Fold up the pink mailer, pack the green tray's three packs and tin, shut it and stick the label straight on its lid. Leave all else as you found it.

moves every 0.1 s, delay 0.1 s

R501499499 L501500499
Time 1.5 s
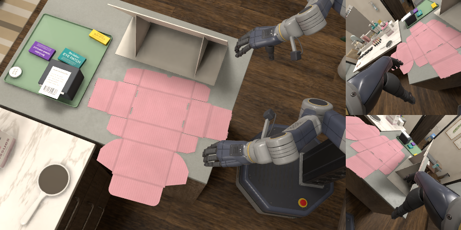C570 R566758405500600500401500514096t515488623i521606624m504606625r487607622l472604602e627742462 L536758318500600500599500485096t515512623i521394624m504394625r487393622l472396602e609753348

R501502499 L501502499
R501509499e500509500 L501509499e500509500
R501518499e500518500 L501518499e500518500
R501523499e501523500 L501524499e501523499
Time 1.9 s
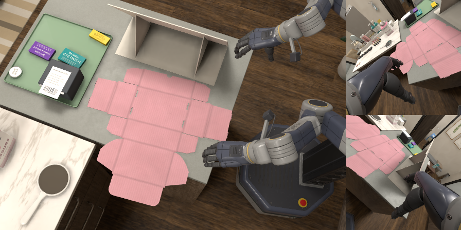C570 R566762405500600500401500514096t515488623i521606624m504606625r487607622l472604602e628746462 L536763318500600500599500485096t515512623i521394624m504394625r487393622l472396602e609757348

R500524499e503523499 L501525499e502523498
R501522499e501521499 L501521499e501521499
R501518499e499519500 L501517499e498519501
R501511499e494515501 L501511499e494514503
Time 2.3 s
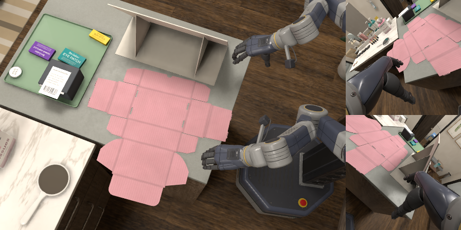C570 R566772405500600500401500514096t515488623i521606624m504606625r487607622l472604602e629756462 L536772318500600500599500485096t515512623i521394624m504394625r487393622l472396602e610766348

hold
hold
hold
hold
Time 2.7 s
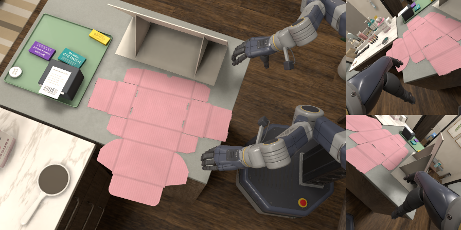C570 R566773405500600500401500514096t515488623i521606624m504606625r487607622l472604602e627757462 L536773318500600500599500485096t515512623i521394624m504394625r487393622l472396602e609768348

hold
B500501499
B501507496
B503517491
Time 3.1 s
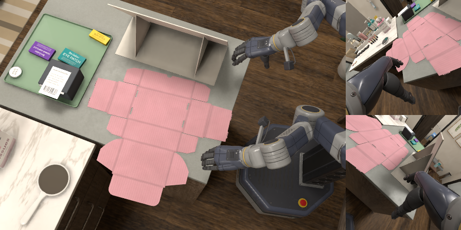C570 R566773405500600500401500515096t515488623i521606624m504606625r487607622l472604602e627757461 L536773318500600500599500485096t515512623i521394624m504394625r487393622l472396602e608768348

B506527486
B508536481
B509544477
B511551473
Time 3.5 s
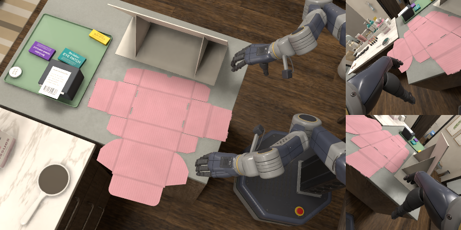C570 R564773395500600500402500520096t515488623i521606624m504606625r487607622l472604602e628757448 L529773309500600500598500479096t515512623i521394624m504394625r487393622l472396602e603768336

B512556470
B513561467
B514564465
B515566464
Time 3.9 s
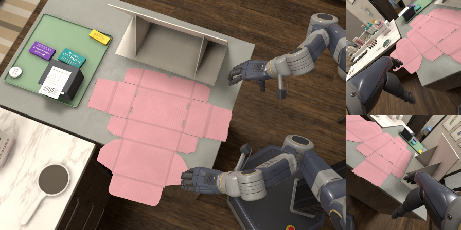C570 R560773379500600500405500530096t515488623i521606624m504606625r487607622l472604602e628757425 L516773297500600500595500470096t515512623i521394624m504394625r487393622l472396602e592768316

B515566464
B515565465
B514562467
B512558469
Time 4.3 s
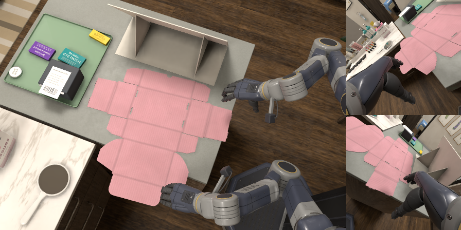C570 R552773362500600500408500540096t515488623i521606624m504606625r487607622l472604602e626757401 L500773285500600500592500460096t515512623i521394624m504394625r487393622l472396602e578768296

B511552472
B510545475
B508537480
B506529484
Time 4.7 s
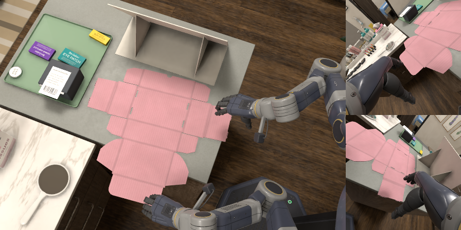C570 R546773350500600500412500547096t515488623i521606624m504606625r487607622l472604602e623757384 L488774278500600500588500453096t515512623i521394624m504394625r487393622l472396602e567768283

B504520489
B502510495
hold
hold
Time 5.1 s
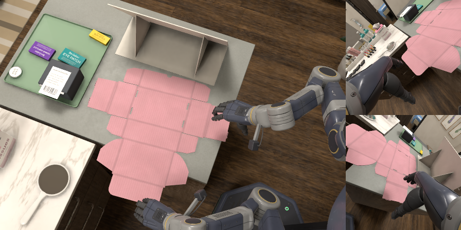C570 R544773347500600500413500549096t515488623i521606624m504606625r487607622l472604602e621757379 L485774276500600500587500451096t515512623i521394624m504394625r487393622l472396602e564768279

hold
hold
hold
hold
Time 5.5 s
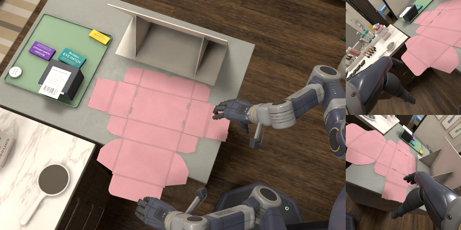C570 R544773348500600500413500548096t515488623i521606624m504606625r487607622l472604602e621757379 L485773277500600500587500451096t515512623i521394624m504394625r487393622l472396602e564768280

hold
hold
Rt501500500i500501500
Rt520512503i501507497m500504500r500501500
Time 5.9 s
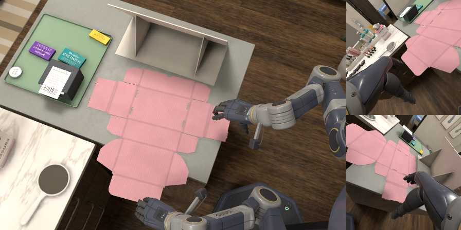C570 R544773348500600500413500548096t515488623i521606624m504606625r487607622l472604602e621757379 L485773277500600500587500451096t515512623i521394624m504394625r487393622l472396602e564768280

Rt550542495i502517492m500514497r499509497l499502499
Rt559572477i504532479m500534488r498516493l495508495
Rt536590458i505530478m500534485r496530483l491514489
Rt496580455m501529482l490515486
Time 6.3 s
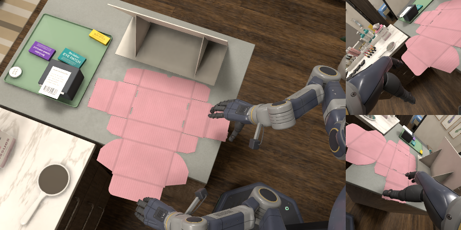C570 R544773348500600500413500549066t579553604i525632609m504637616r485624615l467611598e621757379 L485773277500600500587500451096t515512623i521394624m504394625r487393622l472396602e564768280

Rt479550470r497520484l493510490
Rt483520489m500508493l496506493
Rt493503501i501500499m500492507r499503497l498502497
Rt494492510i502490508m500442522r501469518l500490508
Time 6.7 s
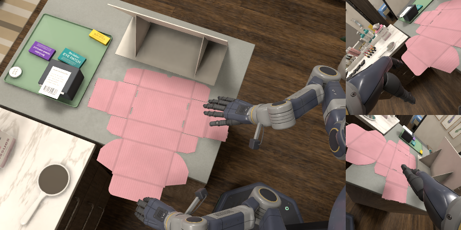C570 R544773348500600500413500549028t560601576i526637604m504650606r483643600l460621588e621757379 L485773277500600500587500451096t515512623i521394624m504394625r487393622l472396602e564768280

Rt487486516i502479514m501398497r505416513l507450517
Rt479481515i502481512m501404455r507398471l515421491
Rt479485509i501486507m497446439r506427443l516431460
Rt485493502i500491504m499487459r503473449l513467451
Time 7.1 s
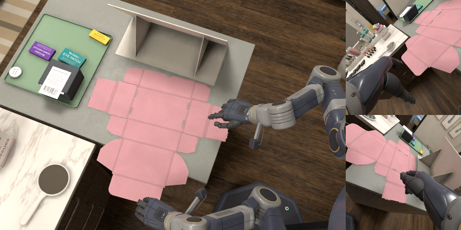C570 R544773348500600500413500549000t539583594i529615619m504541579r489538584l473542586e621757379 L485773277500600500587500451096t515512623i521394624m504394625r487393622l472396602e564768280

Rt494497499m501499489r501498479l506495471
Rt499497501i500497501m501500496
Rr500501495l500500495 Lt501500500i500499500
Rt500497501 Lt520488503i501493497m500496500r500499500
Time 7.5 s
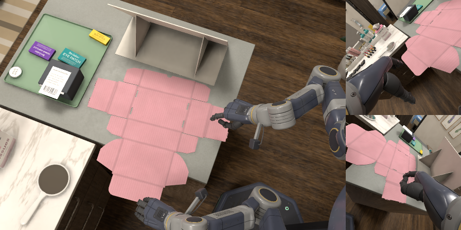C570 R544773348500600500413500548000t533579594i529610621m506540565r490537562l479537557e621757379 L485773277500600500587500451096t515512623i521394624m504394625r487393622l472396602e564768280

Rm500500499 Lt550458495i502483492m500486497r499491497l499498499
Lt559428477i504468479m500466488r498484494l495492495
Lt536410458i505470478m500466485r496470483l491486489
Lt496420455m500471482l490485486
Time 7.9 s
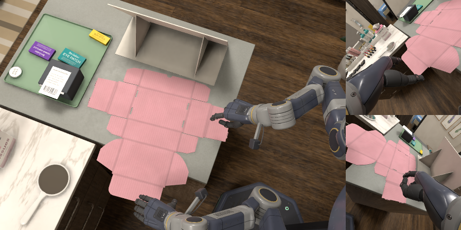C570 R544773348500600500413500548000t533578594i529610621m506540564r490537558l478537554e621757379 L485773277500600500587500451066t579447604i524368609m504363616r485376615l468389598e564768280

Lr497484488l493490490
Lt483480489m500492493r499494494l496494493
Lt493497501i501500499m500508507r499500500l498498497
Lt494507510i502510508m501558522r501526515l500510508
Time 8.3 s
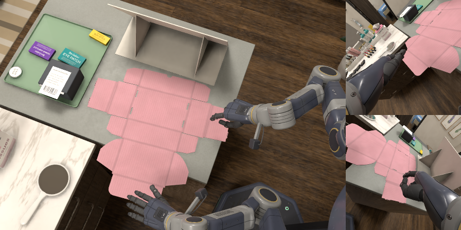C570 R544773348500600500413500548000t533578594i529610621m506540564r490537558l478537554e621757379 L485773277500600500587500451028t560399576i526363604m504350606r483360603l460379588e564768280

Lt487514515i502521514m501602497r505580511l507550517
Lt478519515i502519512m501596455r507600472l515579491
Lt479515509i501514507m503554439r506572443l516569460
Lt485508503i500509504m502512461r502528448l513533451
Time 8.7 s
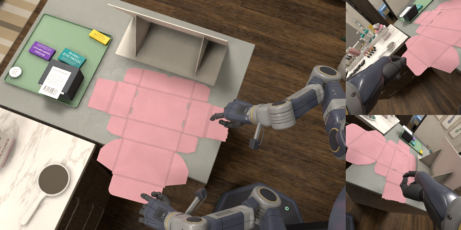C570 R544773348500600500413500548000t533578594i529610621m506540564r490537558l478537554e621757379 L485773277500600500587500451000t539417594i529385619m506459579r490461586l473458586e564768280

Lt494504501m500501486r501502477l506505471
Lt499503502i500503501m500500495r500500494
R496501501 Lt500503501r500499495l500500495
R480505511501501502500 Lt500502500
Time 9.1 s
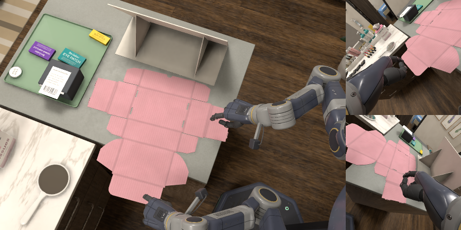C570 R544773348500600500413500549000t533578594i529610621m506540564r490537558l478537554e621757379 L485773277500600500587500451000t533421595i529390621m506460564r490463562l478463557e564768280

R465509520502502503500 Lr500500498l500500498
R458511524503502503500e485498503 Lr500500499
R457511525503502504500e483497502
R457511525503502504500e482498501
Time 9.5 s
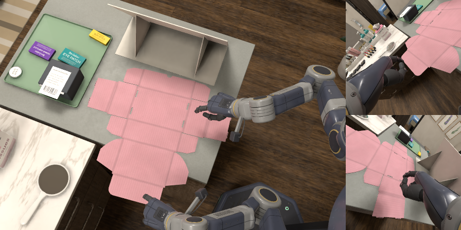C570 R526778358496600503414495551000t533578594i529610621m506540564r490537558l478537554e615757380 L485773277500600500587500451000t533422594i529390621m506460564r490463559l478463555e564768280

R457510524502502505500e481498500
R457510524503502505500e479498499
R458511524503502505500e478498499
R457511525503502505500e476497498
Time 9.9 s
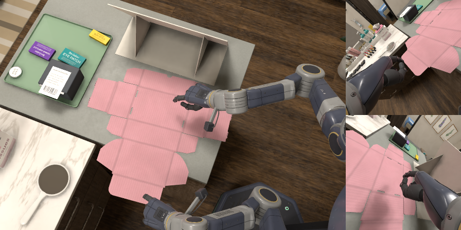C570 R507783370491599506416489553000t533578594i529610621m506540564r490537558l478537554e606756380 L485773277500600500587500451000t533422594i529390621m506460564r490463559l478463555e564768280

R457511525503502504500e474496497
R457510524503502504500e473495496
R457510524503502505500e472495494
R457510525503502505500e470494493
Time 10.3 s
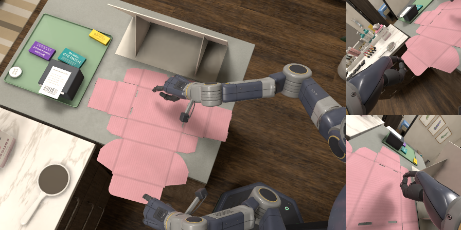C570 R488788381486599510418483555000t533578594i529610621m506540564r490537558l478537554e594753378 L485773277500600500587500451000t533422594i529390621m506460564r490463559l478463555e564768280

R457510525502502505500e468492491
R458510525502503505500e466491488
R458510524503503505500e463489485
R458511523503502504500
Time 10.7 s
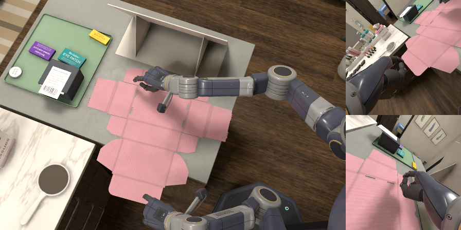C570 R469794393482597514422477558000t533578594i529610621m506540564r490537558l478537554e579749374 L485773277500600500587500451000t533422594i529390621m506460564r490463559l478463555e564768279

R461509522503501504500
R477504513502501503500
R493500504
hold
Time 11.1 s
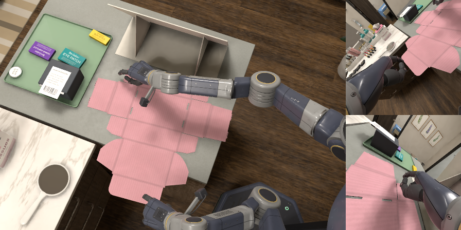C570 R458796399479596516423474558000t533578594i529610621m506540564r490537558l478537554e568745367 L485774276500600500587500451000t533422594i529390621m506460564r490463559l478463555e564768279

hold
R501499499
hold
R501498498
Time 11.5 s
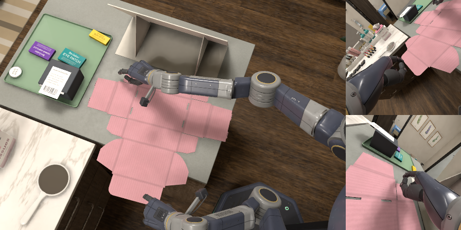C570 R458796399478596516423473558000t533578594i529610621m506540564r490537558l478537554e568745367 L485773277500600500587500451000t533422594i529390621m506460564r490463559l478463555e564768279

R501498498
hold
R501499498
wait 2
L500499499
L498497500500500501500
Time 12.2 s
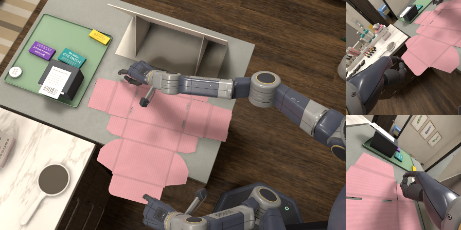C570 R458796399478596516423473558000t533578594i529610621m506540564r490537558l478537554e568746367 L485773276500600500587500451000t533422594i529390621m506460564r490463559l478463555e564768279

L495494502500501504500e495504497
L492491504500502507500e494508492
L489487506501503508500e491509491
L487484509501505510500e488509489
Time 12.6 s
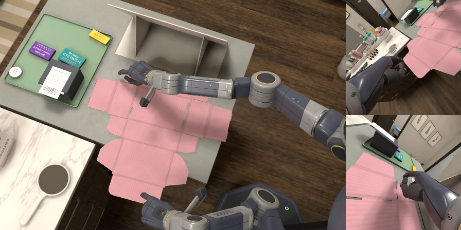C570 R458796399478596516423473558000t533578594i529610621m506540564r490537558l478537554e568746367 L482770278493600500586506449000t533422594i529390621m506460564r490463559l478463555e561770277

L487483512500506512500e488512485
L489482516500508513500e487514482
L492483520501509512500e486514480
L495486524501511512500e487515477
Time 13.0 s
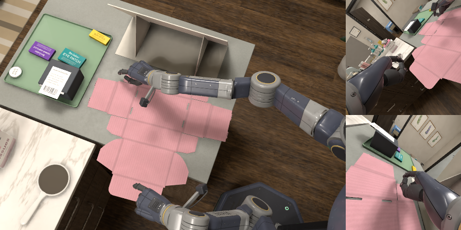C570 R458796399478596516423473558000t533578594i529610621m506540564r490537558l478537554e568746367 L476763285476597502578520441000t533422594i529390621m506460564r490463559l478463555e556776270

L500491527500512511500e488515474
L506496529500514509500e490515472
L513502531500515507500e492514470
L519510532500516504500e494513469
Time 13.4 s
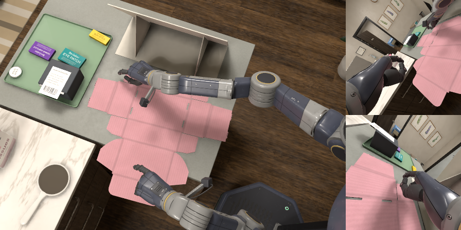C570 R458796399478596516423473558000t533578594i529610621m506540564r490537558l478537554e568746367 L476760298463593507561530427000t533422594i529390621m506460564r490463559l478463555e551782258

L525517532500516501500e497512470
L531522530500516499500e499511471
L536526527500516497500e501510472
L538529523501516494500e503508474
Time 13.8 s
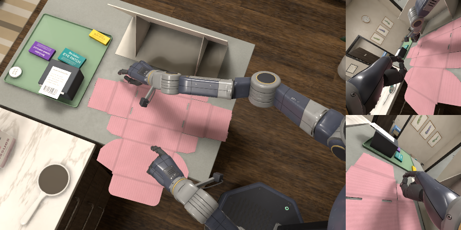C570 R458796399478596516423473558000t533578594i529610621m506540564r490537558l478537554e568746367 L488768312465592515542530414000t533422594i529390621m506460564r490463559l478463555e550787245

L540529519501514492500e505506476
L541528516500512491500e505505479
L540526512500511491500e506504482
R501499499 L537522509501510491500e506504484
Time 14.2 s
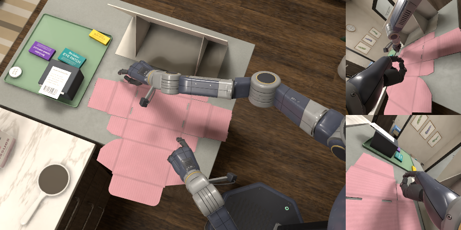C570 R458796399478596516423473558000t533578594i529610621m506540564r490537558l478537554e568746367 L506781320480596521527526407000t533422594i529390621m506460564r490463559l478463555e553789235

L532518507501508492500e505503487
L526514505501506493500e504502491
L520510502500504495500e503501494
L513506501500503497500
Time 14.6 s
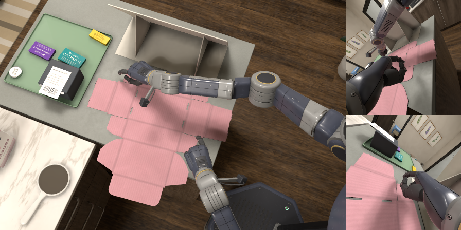C570 R458796399478596516423473558000t533578594i529610621m506540564r490537558l478537554e568746367 L520788323493597524519524405000t533422594i529390621m506460564r490463559l478463555e555790231

L506502500
hold
hold
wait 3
L501498498
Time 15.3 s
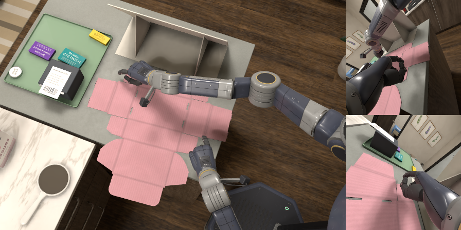C570 R458796399478596516423473558000t533578594i529610621m506540564r490537558l478537554e568746367 L522790324495597524518524405000t533422594i529390621m506460564r490463559l478463555e556790230

hold
hold
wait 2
Re499509493
Re499515489
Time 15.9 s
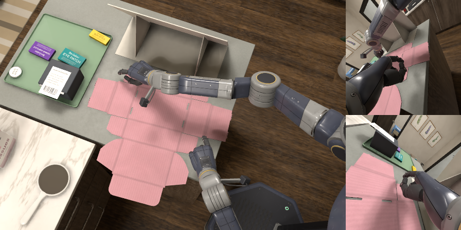C570 R458796399478596516423473558000t533578594i529610621m506540564r490537558l478537554e568747367 L522789323495597524518524405000t533422594i529390621m506460564r490463559l478463555e556790230

Re498514488
Re497512487
Re497511487
Re496510487
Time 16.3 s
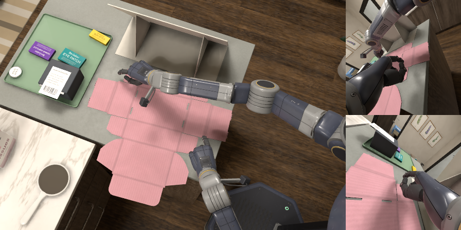C570 R458796399478596516423473558000t533578594i529610621m506540564r490537558l478537554e568753362 L522789323495597524518524405000t533422594i529390621m506460564r490463559l478463555e556790230

Re496509487
Re496508486
R501499498e495507486
Re495506486
